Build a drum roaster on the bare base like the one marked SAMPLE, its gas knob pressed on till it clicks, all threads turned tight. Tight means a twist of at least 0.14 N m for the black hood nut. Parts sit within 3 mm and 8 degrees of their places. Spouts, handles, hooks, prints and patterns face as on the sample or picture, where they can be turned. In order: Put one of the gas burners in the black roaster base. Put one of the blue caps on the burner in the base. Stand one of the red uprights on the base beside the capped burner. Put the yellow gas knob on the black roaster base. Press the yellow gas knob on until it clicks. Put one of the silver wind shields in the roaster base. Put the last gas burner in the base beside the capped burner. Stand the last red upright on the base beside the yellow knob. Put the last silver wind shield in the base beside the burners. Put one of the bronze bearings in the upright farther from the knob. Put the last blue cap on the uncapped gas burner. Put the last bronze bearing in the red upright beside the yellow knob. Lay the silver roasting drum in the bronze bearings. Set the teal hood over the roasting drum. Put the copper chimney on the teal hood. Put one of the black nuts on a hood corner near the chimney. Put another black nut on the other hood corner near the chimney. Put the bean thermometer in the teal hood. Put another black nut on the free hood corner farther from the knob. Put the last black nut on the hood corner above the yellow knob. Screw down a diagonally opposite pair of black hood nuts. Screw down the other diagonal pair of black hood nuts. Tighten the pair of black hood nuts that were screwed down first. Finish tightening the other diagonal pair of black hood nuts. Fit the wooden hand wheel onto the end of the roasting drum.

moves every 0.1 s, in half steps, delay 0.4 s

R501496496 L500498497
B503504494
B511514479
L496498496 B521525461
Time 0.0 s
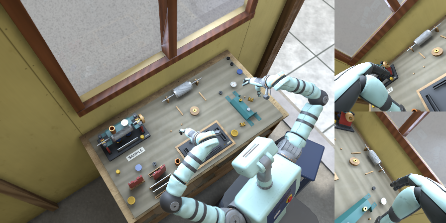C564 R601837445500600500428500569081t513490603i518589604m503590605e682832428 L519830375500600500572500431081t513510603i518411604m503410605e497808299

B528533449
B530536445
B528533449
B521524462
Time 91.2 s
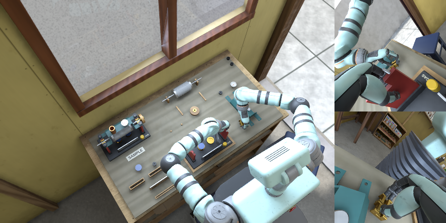C564 R599893421501600500517500401017t513524605i520553605m506554605e655829415 L566877405501600505417504444009t512472605i520451605m506451606e496817340

Rt500510499i500500499
Rt500511499
hold
Rt500508498i499495499m500497499
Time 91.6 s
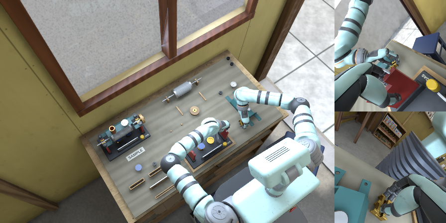C564 R599893421501600500517500401015t513525606i520551606m505554606e655829415 L566877405501600505417504444020t512477605i520445605m506445606e496817340

Rt501512496i499493498m499495498
Rt501515494i499491497m499493497
Rt501516494m499493497
R499498497t501513495 L499496497
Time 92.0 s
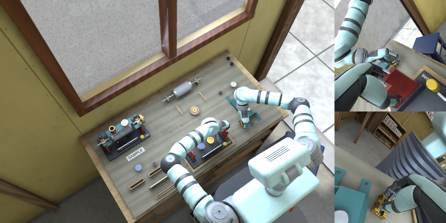C564 R599892421501600500517500401014t512528607i521553606m506555606e655828415 L566877405501600505417504444024t512479604i520442605m506442606e496817340

R499488497 L499484497
R499476497502502501500t500503499i499498500 L500468496
R500466496502506501500 L497448494
R500460496502510501500m500499500 L492432491500496500500
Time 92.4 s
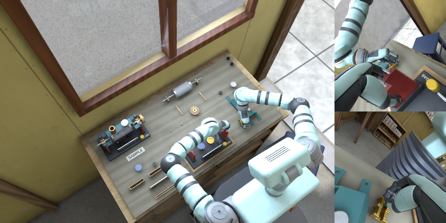C564 R599893421501600500517500401000t513540602i520546604m505549604e655829415 L566877405501600505417504444024t512479604i520442605m506442606e496817340

R498458496502518504500 L475432476500484500500
R498464496502518504500t500495503i501499501m501499502 L464446467498478499500
R498480496502510501500i501498501m501498502 L475472479498486499500
Ri500497500
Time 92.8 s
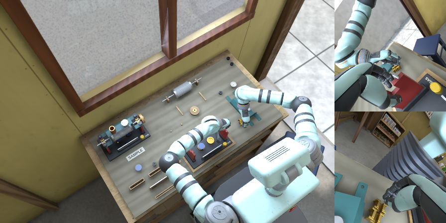C564 R599888421500600501513501401000t513542601i519546604m505549603e656826415 L566869405501600505418504443024t512479604i520442605m506442606e495813340

Ri500496500m500495500
Rm500494500 L501498498
Rt500497501i500500501m500499501
Rt500486501i501512501m500511501
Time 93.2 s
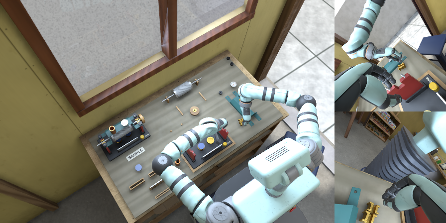C564 R599882421499600503504503400000t512538604i520546606m506548605e660823416 L560860400501600505425504434024t512479604i520442605m506442606e488805336

Rt500476500i501523500m500522499
Rt500475500i500523500m499524499
Rt500482499i499518499
Ri499509499
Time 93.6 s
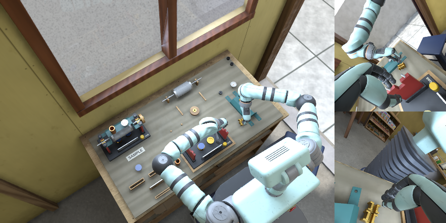C564 R599883421498600502504502400000t512535605i521544606m506545606e660823416 L561860401501600504424503435024t512479604i520442605m506442606e488805336

Ri499504499
hold
hold
hold
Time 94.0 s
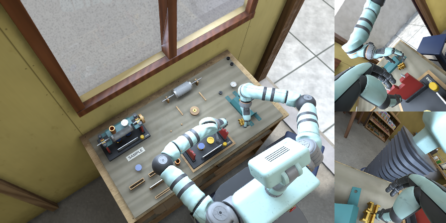C564 R599883421499600502504502400045t512511605i521568606m505569606e660823416 L560860401501600504424503435024t512479604i520442605m506442606e488805336

R503500495500498500500 L496492495
R509504492500492500500 L490486489
R516508488498486499500 L481484482500496500500
R519510488498486499500 L468484472500492500500
R519512488498486499500 L458486464501486498500
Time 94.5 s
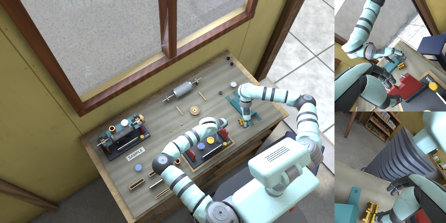C564 R599883421498600502504502400049t512509605i520570606m505570606e660823416 L560860401501600504424503435024t512479604i520442605m506442606e488805336

R519512488499484497500 L450490459499478497500
R516514488499484497500 L445494456498472499500
R515516490498488499500 L444496453498468499500
R511518493500492500500 L442496452498468499500
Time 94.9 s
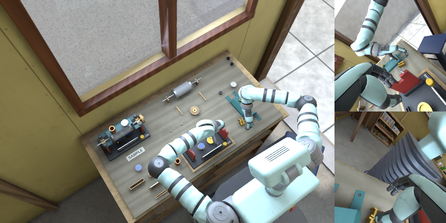C564 R602885419499600501513501401049t512509605i520570605m505570606e661824415 L555857396501600505427504431024t512479604i520442605m506442606e484802332

R506518494 L442496452497468501500
R502518497500498500500 L442498452497468501500
R501518498 L442498452498470499500
R498512496 L442498452498470499500
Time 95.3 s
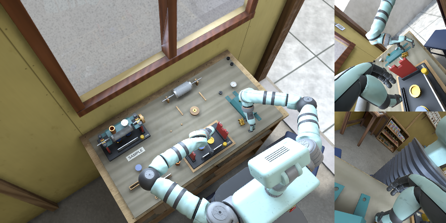C564 R606889417500600500523500403049t512509605i520570605m505570606e662825414 L543856387501600504444504417024t512479604i520442605m506442606e475801320

R494504494 L442500452498468499500
R490498494 L442502452498468499500
R483496493 L442502452497468501500
R482496492 L441502454497470501500
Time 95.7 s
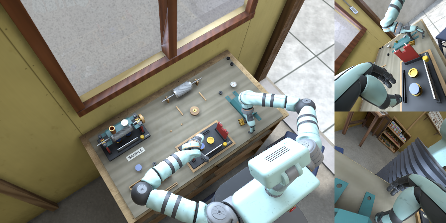C564 R606894417500600499525500403049t512509605i520570605m505570606e661828413 L530856377501600504466504406024t512479604i520442605m506442606e468799306

R482498492 L443504455498470499500
R482498492 L444506453497468501500
R483496490 L444508453499468502500
R484496491 L443510455500468500500
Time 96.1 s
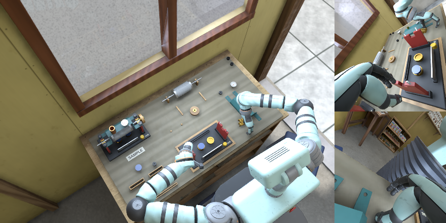C564 R603894416500600500525500403049t512508605i520570605m505570606e660829413 L517857367501600502490502401024t512479604i520442605m506442606e465798290

R488498493 L443512455498468499500
R495496497 L446514454497468501500
R504492500 L447520455499468502500
R509486501 L450528459499470502500
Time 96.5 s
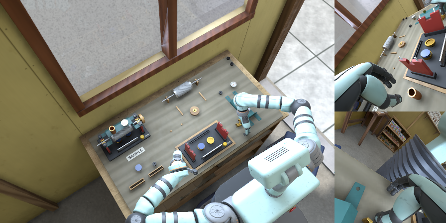C564 R599894414500600500525500403049t512508605i520570605m505570606e656830414 L504859357500600502514502401024t512479604i520442605m506442606e465795276

R507478500 L453536461497470501500
R502478501 L459546467497472501500
R499482502 L467558474499476502500e497522501
R493486505500496500500 L479562481500486500500
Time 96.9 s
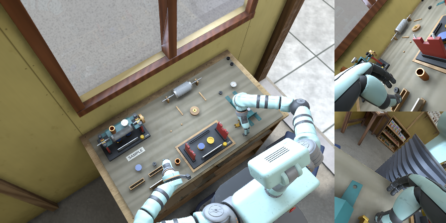C564 R599893414500600500525500403049t512508605i520570605m505570606e655830414 L491864347500600501538501407024t512479604i520442605m506442606e467793264

R484490512500494500500 L490556489
R479494516500492500500 L496542495
R478496517500490500500 L499528497
R482496515500492500500 L501516498
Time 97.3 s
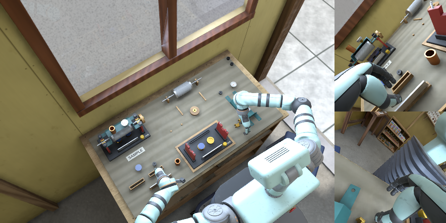C564 R599890414500600500525500403049t512508605i520570605m505570606e656828415 L483875341500600500555500416024t512479604i520442605m506442606e467796261

R486498513500494500500 L503506499
R491498508502496501500 L503500499
R494496503502498501500
hold
